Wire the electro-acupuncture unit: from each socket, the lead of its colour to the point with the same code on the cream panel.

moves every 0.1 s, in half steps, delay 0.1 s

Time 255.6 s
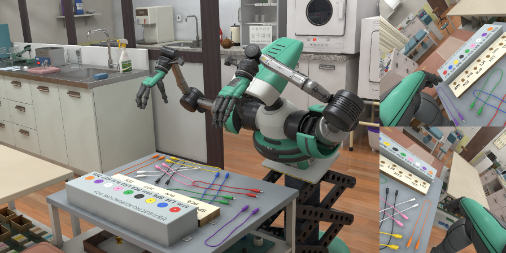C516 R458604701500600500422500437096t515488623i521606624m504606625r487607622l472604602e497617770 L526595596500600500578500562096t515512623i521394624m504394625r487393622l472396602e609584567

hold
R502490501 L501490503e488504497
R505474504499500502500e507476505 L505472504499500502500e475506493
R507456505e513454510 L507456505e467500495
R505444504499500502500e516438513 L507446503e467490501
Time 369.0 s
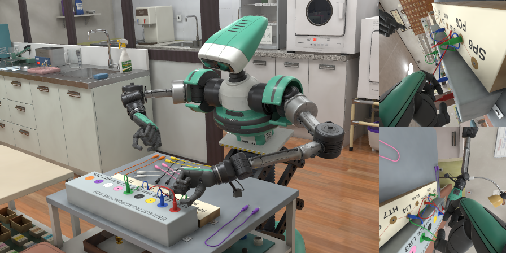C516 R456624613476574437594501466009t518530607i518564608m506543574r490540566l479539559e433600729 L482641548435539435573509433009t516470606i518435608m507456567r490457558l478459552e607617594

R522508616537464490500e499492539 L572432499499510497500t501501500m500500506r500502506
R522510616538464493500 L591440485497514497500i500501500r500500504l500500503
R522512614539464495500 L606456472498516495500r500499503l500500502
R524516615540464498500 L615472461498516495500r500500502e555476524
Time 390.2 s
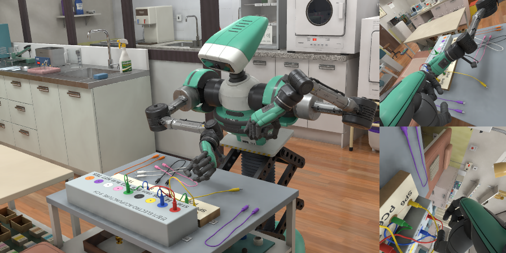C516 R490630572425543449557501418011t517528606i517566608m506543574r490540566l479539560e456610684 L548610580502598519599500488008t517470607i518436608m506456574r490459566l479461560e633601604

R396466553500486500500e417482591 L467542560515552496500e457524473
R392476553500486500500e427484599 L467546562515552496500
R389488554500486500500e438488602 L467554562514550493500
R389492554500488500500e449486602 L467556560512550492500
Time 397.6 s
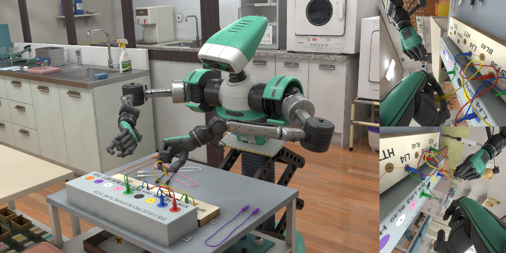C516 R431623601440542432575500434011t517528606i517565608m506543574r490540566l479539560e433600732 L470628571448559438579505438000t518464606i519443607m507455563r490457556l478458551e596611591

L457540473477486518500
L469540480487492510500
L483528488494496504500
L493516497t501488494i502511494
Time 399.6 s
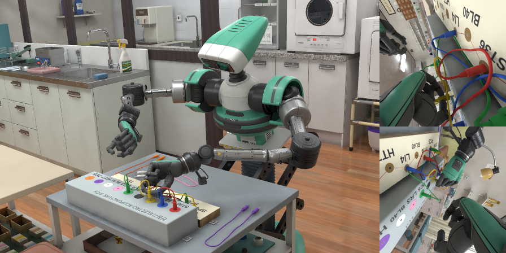C516 R431623601440542432575500434011t517528606i517565608m506543574r490540566l479539560e433600732 L459642564449540424585507447000t517464606i518443608m507455563r490456555l478458551e588625594

L501504498t503486493i503513493r500500501
L503508497t504480488i504518488m500500501
L505512498t504478485i505520485
L505518498t504478485
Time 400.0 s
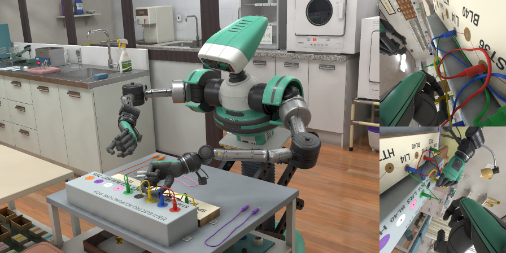C516 R431623601440542432575500434011t517528606i517565608m506543574r490540566l479539560e433600732 L460643564449540424585507447000t517464606i518444608m507455563r490457556l478458551e588625595

L503520497r500500499
L503526497i505521485m500500499
L505530498
L505530498
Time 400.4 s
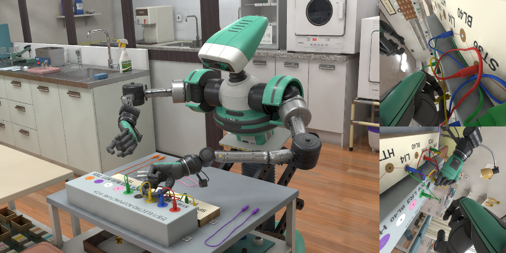C516 R431623601440542432575500434011t517528606i517565608m506543574r490540566l479539560e433600732 L460644564449540424584507447000t516463606i518443608m507455563r490457556l478458551e588626595

L506528496
hold
L503522497
L503512497
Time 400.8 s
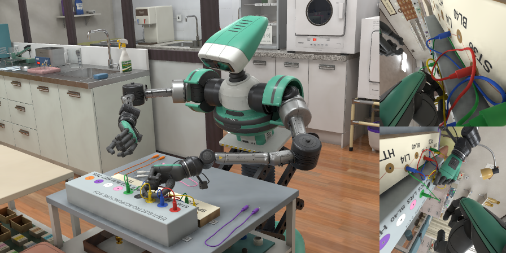C516 R431623601440542432575500434011t517528606i517565608m506543574r490540566l479539560e433600732 L460645564448539424584508447000t515463605i518443608m507455562r490457556l478458551e588627595

L503504499
hold
L503504499
hold
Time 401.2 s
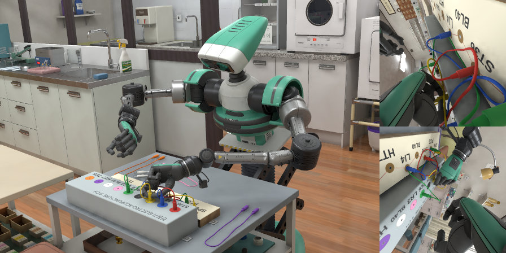C516 R431623601440542432575500434011t517528606i517565608m506543574r490540566l479539560e433600732 L460645564449541424585507447000t515463606i518443608m507455562r490457556l478458551e588626595

hold
R503500508506494496500t500502500i500498500 Lt505478486
R505500518512488492500t501504499i501496499l500500499 Lt504485491i504515490m500500503r500501502l500501501
R508498532519484486500t500502500i500498500l500501500 Lt503497497i501502496m500501506r500501504l501502505
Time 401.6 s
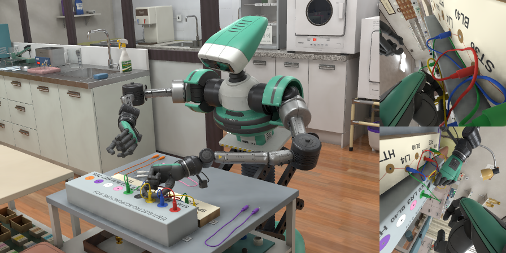C516 R431623601441544432576500435011t517528606i517565608m506543574r490540566l479539560e433599732 L460645564449540424585507447000t516463606i518443608m507455562r490457556l478458551e588626595

R513498545525478483500t501504499i501495498m500500499l500500499e499500522 L504504500t502508500i499493499m500501510r500504507
R518498558531472479500t500499501i500501501m500500501l500500501e499510522 L507500503t502510501i499491500r500502508
R522500566534468478500t500499501e500506520 L508490508t501511503i499492501l500500502
R525500574536468478500e501498513 L513470514501500498500t500507502m499500502l500500502
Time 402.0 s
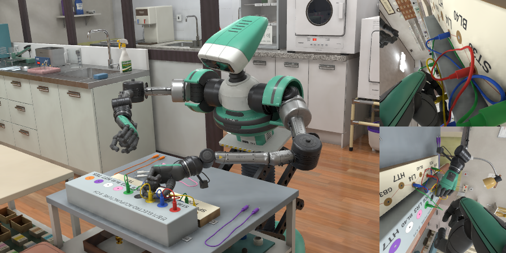C516 R434624611458561434585501447005t518532605i518561607m506543573r490540566l479539559e433597737 L461645564449541424585507447006t517468605i518437607m507456572r490460563l479460556e589626595

R527504579539468480500e500494509 L520454520503498497500t500504501i500499500m499500502
R526506581540468483500 L531438518514490493500t500501500i500501500m500500501r500500501l500500502
R528510582543468486500l500500499 L543428516525482487500t500498499
R528512582543468490500 L555428515534478482500t500497499
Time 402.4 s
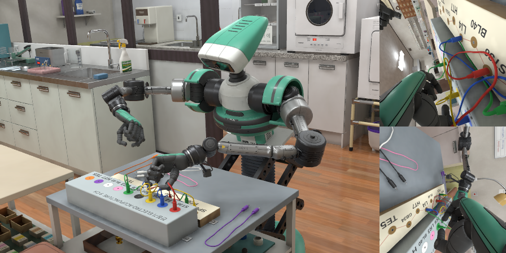C516 R440625627482582445595500469008t517530607i518564608m506543575r490541566l479539560e433596740 L465636567453545424586507450015t518475607i517433608m506456574r490460566l478460558e592622594

R528516582543468492500 L563436514539476480500l501501501
R528520582544470495500e501492494 L573446512542474479500
R529526580545470496500e500490489 L578452510543472482500
R528530575546468500500 L586456509545472487500
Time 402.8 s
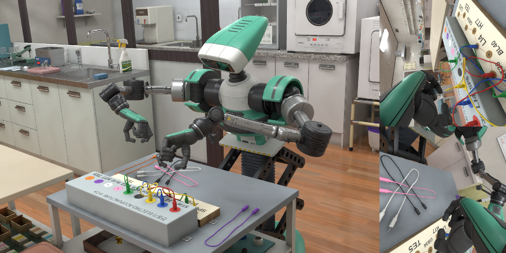C516 R447629646497595470600500492008t517530607i518564608m506543575r490540566l479539559e433595739 L479624571473570434594505467012t518472606i517434608m506456574r490460566l479461559e595613592

R528532571545468502500 L591462507547472488500
R528536567544470504500e501494478 L594466504546472489500
R526542561544470508500e500494474 L594470504545470491500
R523548553544468510500e501504463 L592474503545470496500
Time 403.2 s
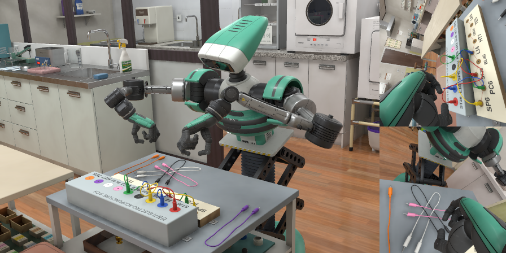C516 R453636662500600500599500515008t517530607i518564608m506543575r490540566l479539559e433594736 L499616573492590457599503488012t518472606i517434608m506456574r490460566l479461559e603607592

R521552546543468512500e501510457 L589480501546470498500
R520556535539470515500e504508450 L582484501546472500500
R517562527539470517500e508498440 L574488500543472501500
R514562519533472514500e513488436 L555490498534478502500
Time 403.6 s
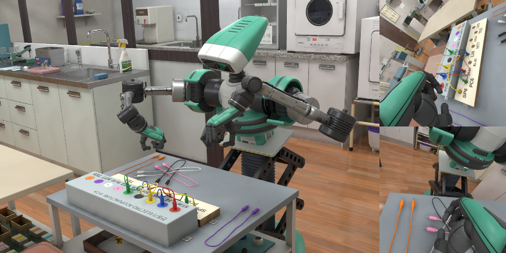C516 R457647673488595529592500538008t517530607i518564608m506543575r490540566l479539559e433595728 L518612575500599487599502511012t518472606i517434608m506456574r490460566l479461559e615604595

R510558511527478514500e515484439 L534494497523484503500
R505544504516486509500e513492455 L516498498513492501500
R503528503507494505500
R502514501502498501500
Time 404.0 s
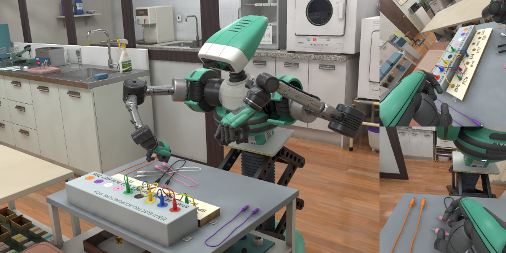C516 R459659677473586544585499553008t517530607i518564608m506543575r490540566l479539559e436593716 L527611575498600506597500523012t518472606i517434608m506456574r490460566l479461559e622602598

R500506500
hold
hold
R500514500499500502500
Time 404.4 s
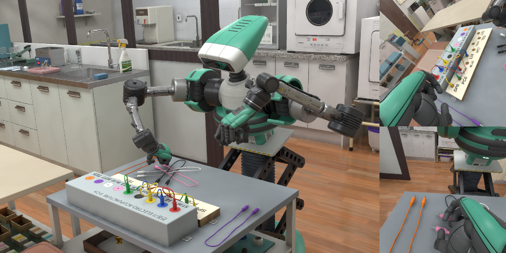C516 R459661677473585545584499554008t517530607i518564608m506543575r490540566l479539559e436594715 L527611575499600506597500523012t518472606i517434608m506456574r490460566l479461559e622602598

R496528498
R496532498
R496528498
R494520498
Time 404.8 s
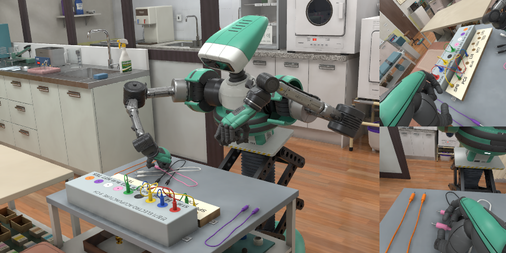C516 R458665677472585545584499554008t517530607i518564608m506543575r490540566l479539559e436596714 L527611575499600506597500523012t518472606i517434608m506456574r490460566l479461559e622602598

R491510496
R492508494
R493510495
R496510498r500499501
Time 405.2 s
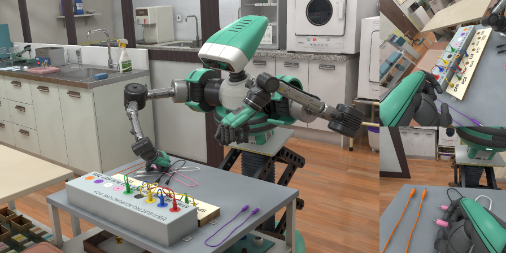C516 R457668676472585545584499554008t517530607i518564608m506543575r490541566l479539559e437598713 L527611575499600506597500523012t518472606i517434608m506456574r490460566l479461559e622602598

Rl500500501
R496508500501502503500m500501500
hold
Ri500499499r500500499
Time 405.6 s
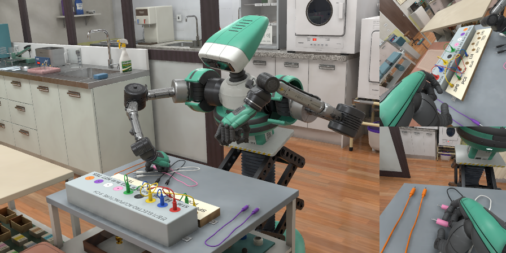C516 R457669676473586544584499554008t518531606i518564608m506543574r490540567l479539560e437598713 L527611575499600506597500523012t518472606i517434608m506456574r490460566l479461559e622602598

Rt500505500i500495500
hold
Ri500495500
Ri500501500
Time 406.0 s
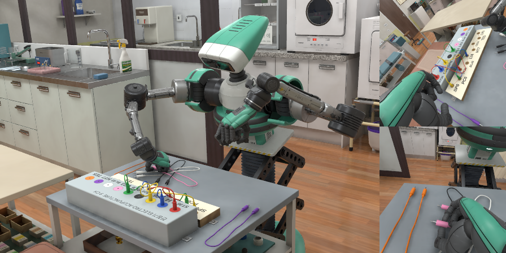C516 R457669676472586544584499554003t518534606i518561608m506544574r490540567l479539560e437598713 L527611575499600506597500523012t518472606i517434608m506456574r490460566l479461559e622602598

Rt499498500i500499500
Rt500502498i501494498m500500499r500500498l500500498
Rt501508495i502489494m500500497r500500497
Rt502512493i503486492l501500497
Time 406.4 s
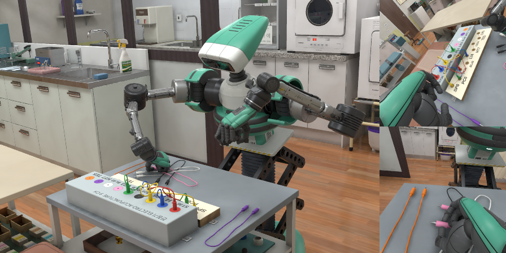C516 R457669676473586544584499554002t518534606i518559608m506544574r490540566l479539560e437598713 L527611575499600506597500523012t518472606i517434608m506456574r490460566l479461559e622602598

Rt501513493m500500497r500500497
Ri502488494m500500497r500500497l501501497
Rm500500497
R497504501m500500497r500500497l500500498
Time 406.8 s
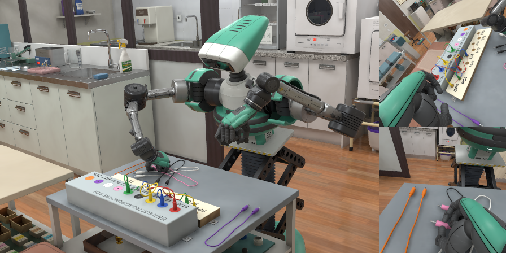C516 R457669676473586544584499554000t518536606i519557607m507544570r490540564l479540557e437598713 L527611575499600506597500523012t518472606i517434608m506456574r490460566l479461559e622602598

R497498501t501513493i499487493m500500497l500500498
R497486501e501486498
R497474501m500500497r500501497l500501498
R500464500t502512494i501489494m500500497l500501498
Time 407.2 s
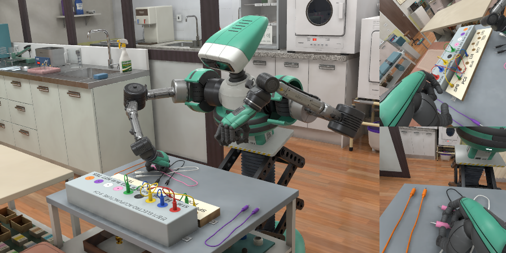C516 R456668676472585544584500554000t517536606i519556607m507544566r490540561l479540554e437597713 L527611575499600506597500523012t518472606i517434608m506456574r490460566l479461559e622602598

R500464500t501507496i501493496r500501497l500501498
R500472500t501506497i499494497m500501498r500501497l500501498
R502484501
Rr500501498
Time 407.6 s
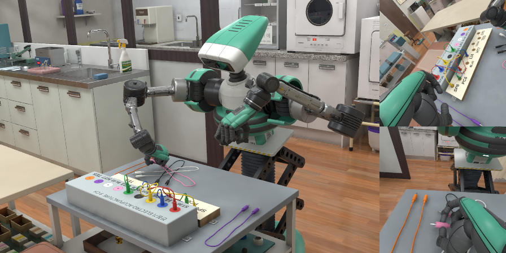C516 R456661676472585544585500553000t516535606i520556607m507544563r490541558l478541552e436594714 L527611575499600506597500523012t518472606i517434608m506456574r490460566l479461559e622602598

R500498500r500501499
hold
hold
hold
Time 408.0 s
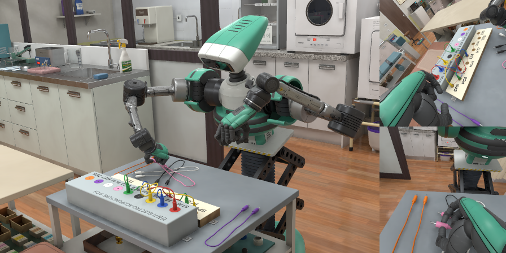C516 R456660676472585545585500553001t517535606i519556608m507545563r490542556l478542551e436594714 L527611575499600506597500523012t518472606i517434608m506456574r490460566l479461559e622602598

R507490494500502500500
R515476485500506500500t500506497i501493496
R526454470500512500500
R535434459500516500500e512474472
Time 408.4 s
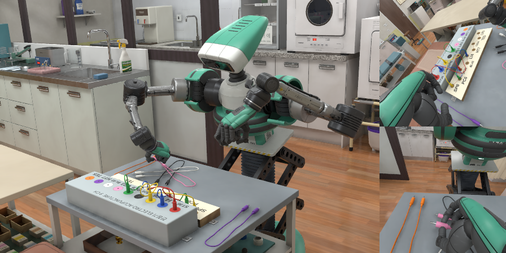C516 R458656673473585546586500551001t516535606i519556607m507545563r490542556l478542551e437593713 L527611575499600506597500523012t518472606i517434608m506456574r490460566l479461559e622602598

R545418447500520500500e517466466
R551408442500524500500e521464466
R554404441498528499500t500508496i502492495e524462465
R556408441498530499500t500509496i502491495e525464467
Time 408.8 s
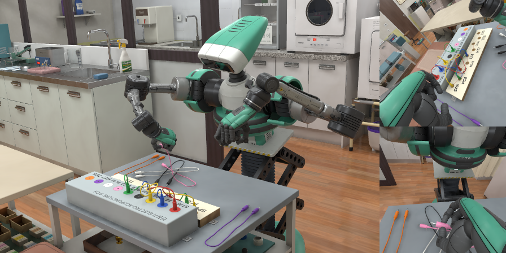C516 R470635660482585550594500534001t516535606i519556607m507545562r490542556l478542551e442584705 L527611575499600506597500523012t518472606i517434608m506456574r490460566l479461559e622602598

R559412440500534500500t500511495i502489494e527466468
R561412439500540500500t501512494i502489493
R563412440500544500500t501513493i501488492
R563414440500544500500t502514493i503487491
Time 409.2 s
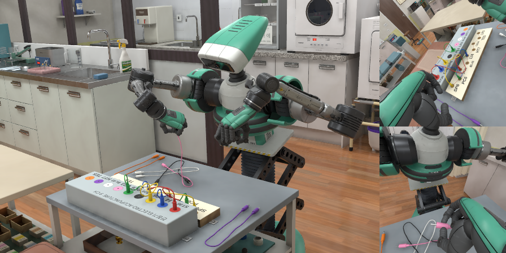C516 R482619649495585553600500510000t514535606i519555607m507545562r490542556l478542551e446579699 L527611575499600506597500523012t518472606i517434608m506456574r490460566l479461559e622602598

R560412443498546499500i503486491e516496479
R555410448498548499500i502487492e509510480
R544402458501550498500e506502492
R537394466501550498500e507488499
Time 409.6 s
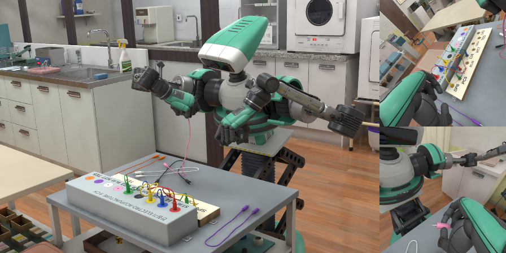C516 R495599636513585551597500476000t513535606i519555607m507545562r490542556l478542551e450577695 L527611575499600506597500523012t518472606i517434608m506456574r490460566l479461559e622603598

R531386474500552500500t503513493i503486490e504480506 L501498503
R526384481500554500500e504474511
R521380481500554500500e510466513
R522378484500554500500e517456512
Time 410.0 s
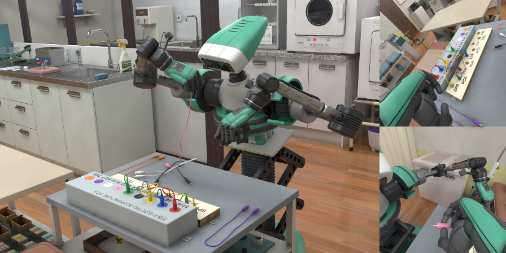C516 R502574630531585543581500441000t513535606i519555607m507545562r490542556l478542551e452573695 L527611575499600506597500523012t518472606i517434608m506456574r490460566l479461559e622602598

R524380484500554500500e524444515
R526380485500552500500e534434517
R533382490500546500500e546432515
R540388498498540499500e552434512
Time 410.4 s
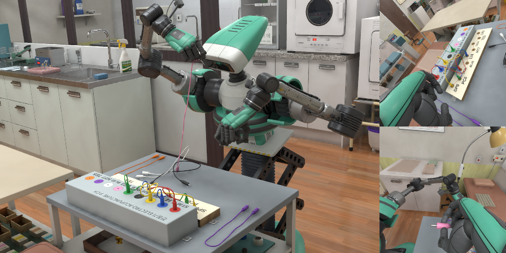C516 R508548626545585528552500415000t513535606i519555607m507545562r490542556l478542551e457561697 L527611575499600506597500523012t518472606i517434608m506456574r490460566l479461559e622602598

R553410508498530499500
R560436517500522500500e532468507
R540466513
R515488506
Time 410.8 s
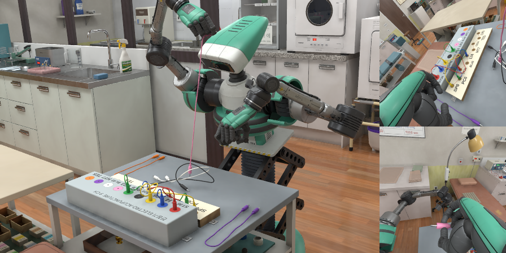C516 R519531628550585518534500406000t512535606i519555607m507545562r490542556l478542551e467549699 L527611575499600506597500523012t518472606i517434608m506456574r490460566l479461559e622602598

R500500500501500498500t502511495i502489493
Rt503507497i501493496r500501499
Rt504505498i501494497
hold
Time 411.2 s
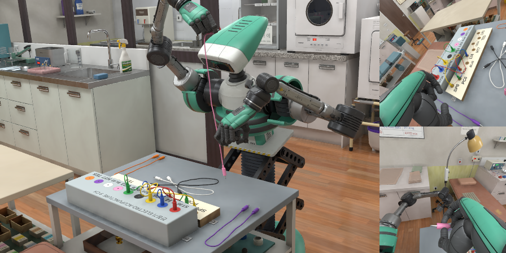C516 R520530628551584518534500406000t512535606i519555608m507545562r490543556l478542551e468549699 L527611575499600506597500523012t518472606i517434608m506456574r490460566l479461559e622602598

Ri501494496
Rt502506497
hold
R499500502
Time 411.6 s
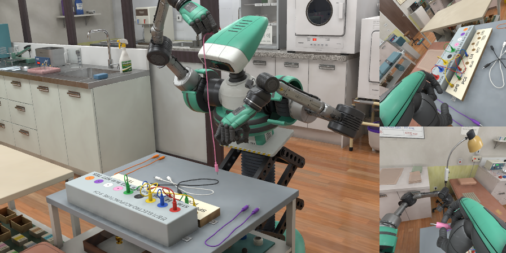C516 R520530628551584518534500406001t515535606i519556608m507545562r490543555l478542551e468549699 L527611575499600506597500523012t518472606i517434608m506456574r490460566l479461559e622602598

hold
hold
hold
hold
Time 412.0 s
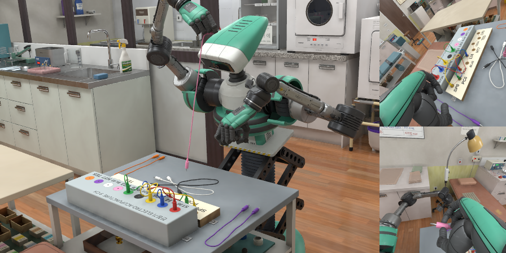C516 R519531628551584518534500406001t515535606i519556607m507545562r490543555l478542551e467549699 L527611575499600506597500523012t518472606i517434608m506456574r490460566l479461559e622602598

hold
hold
hold
hold
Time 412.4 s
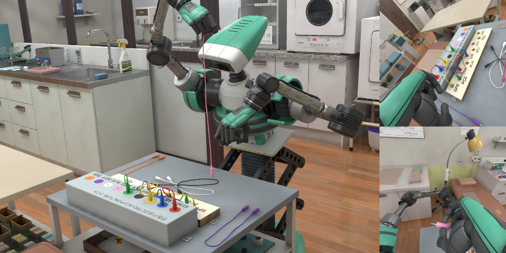C516 R519531628551584518534500406001t515535606i519556607m507545562r490543555l478542551e467549699 L527611575499600506597500523012t518472606i517434608m506456574r490460566l479461559e622602598

hold
hold
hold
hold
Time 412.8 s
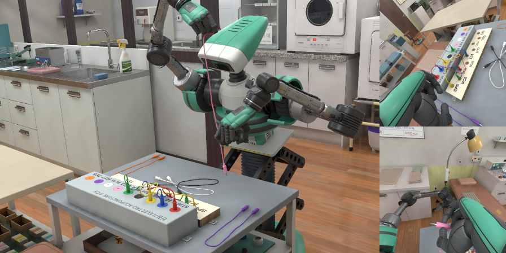C516 R520531628551584518534500406001t515535606i519556607m507545562r490543555l478542551e467549699 L527611575499600506597500523012t518472606i517434608m506456574r490460566l479461559e622602598

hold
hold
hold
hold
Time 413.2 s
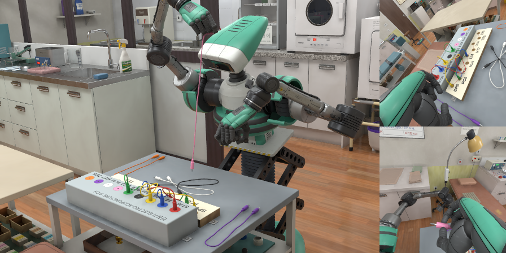C516 R520531628551584518534500406001t515535606i519556607m507545562r490543555l478542551e467549699 L527611575499600506597500523012t518472606i517434608m506456574r490460566l479461559e622602598

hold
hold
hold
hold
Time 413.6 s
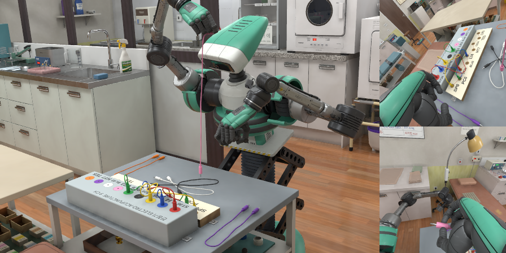C516 R520531628551584518534500406001t515535606i519556607m507545562r490543555l478542551e467549699 L527611575499600506597500523012t518472606i517434608m506456574r490460566l479461559e622602598

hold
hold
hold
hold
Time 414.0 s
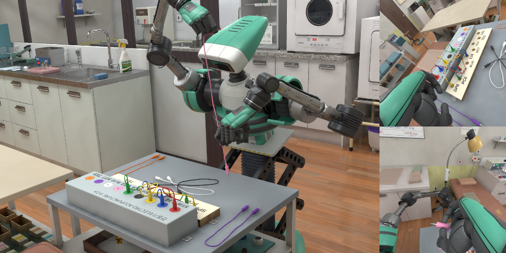C516 R520531628551584518534500406001t515535606i519556607m507545562r490543555l478542551e467549699 L527611575499600506597500523012t518472606i517434608m506456574r490460566l479461559e622602598

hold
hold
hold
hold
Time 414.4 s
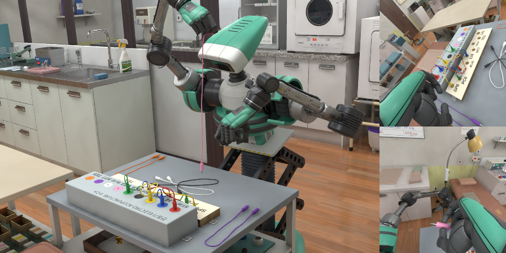C516 R519531628551584518534500406001t515535606i519556607m507545562r490543555l478542551e467549699 L527611575499600506597500523012t518472606i517434608m506456574r490460566l479461559e622602598

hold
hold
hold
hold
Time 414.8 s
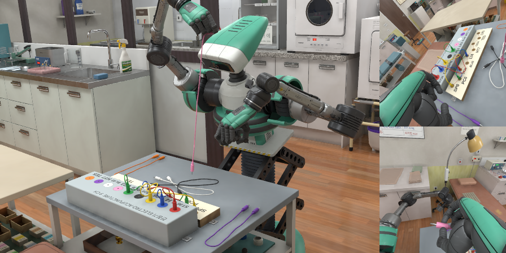C516 R519531628551584518534500406001t515535606i519556607m507545562r490543555l478542551e467549699 L527611575499600506597500523012t518472606i517434608m506456574r490460566l479461559e622602598

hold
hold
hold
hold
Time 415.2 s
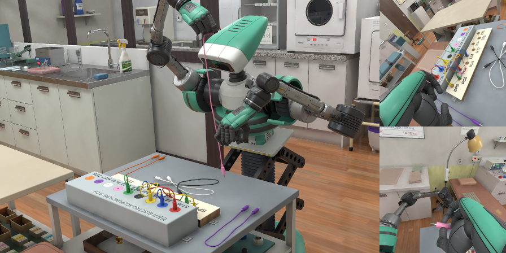C516 R520531628551584518534500406001t515535606i519556607m507545562r490543555l478542551e467549699 L527611575499600506597500523012t518472606i517434608m506456574r490460566l479461559e622602598

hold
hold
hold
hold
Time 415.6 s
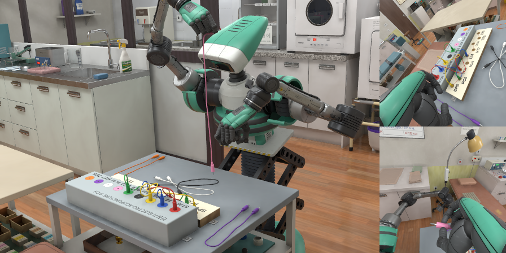C516 R520531628551584518534500406001t515535606i519556607m507545562r490543555l478542551e467549699 L527611575499600506597500523012t518472606i517434608m506456574r490460566l479461559e622602598

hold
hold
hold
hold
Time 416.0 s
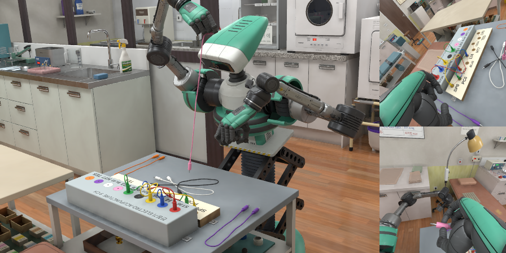C516 R519531628551584518534500406001t515535606i519556607m507545562r490543555l478542551e467549699 L527611575499600506597500523012t518472606i517434608m506456574r490460566l479461559e622602598

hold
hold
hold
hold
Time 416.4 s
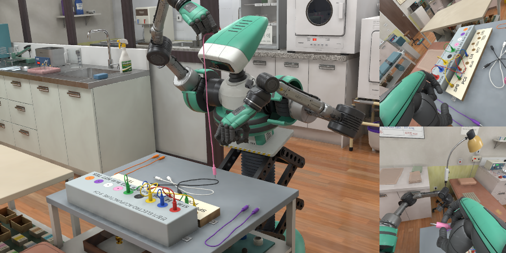C516 R520531628551584518534500406001t515535606i519556607m507545562r490543555l478542551e467549699 L527611575499600506597500523012t518472606i517434608m506456574r490460566l479461559e622602598

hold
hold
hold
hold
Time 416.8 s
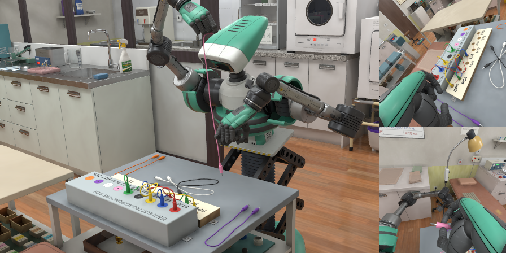C516 R520531628551584518534500406001t515535606i519556607m507545562r490543555l478542551e467549699 L527611575499600506597500523012t518472606i517434608m506456574r490460566l479461559e622602598

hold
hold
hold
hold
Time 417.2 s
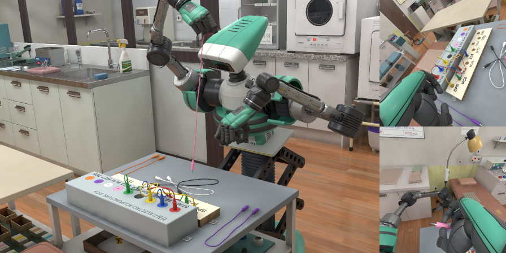C516 R519531628551584518534500406001t515535606i519556607m507545562r490543555l478542551e467549699 L527611575499600506597500523012t518472606i517434608m506456574r490460566l479461559e622602598

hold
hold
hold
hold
